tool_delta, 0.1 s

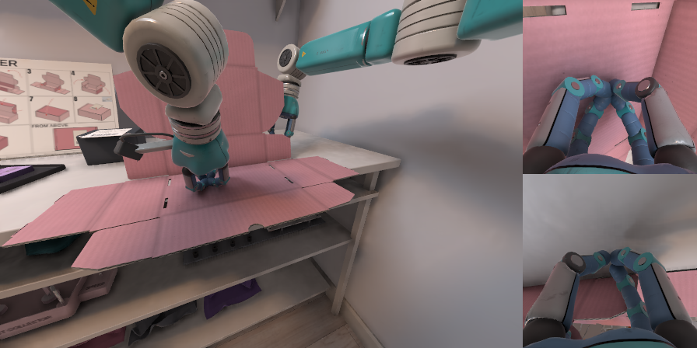R 48 117 505, -18 97 -19, 69 -1 -72, 4, tips 0 -8 123, 9 0 124, 0 9 123, -98 0 107. L -103 141 302, -15 83 53, -90 -34 28, 0, tips 0 6 121, 5 0 117, 0 -5 118, -6 0 119. Base. Head -21 23. Camera 953, 0 39 92, 100 0 0

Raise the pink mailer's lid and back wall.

R532492498502506510499t500500500i499500500m500499500r498500498 L509495513500502500500t500499499i502500502m500498502r498500500 B500500500
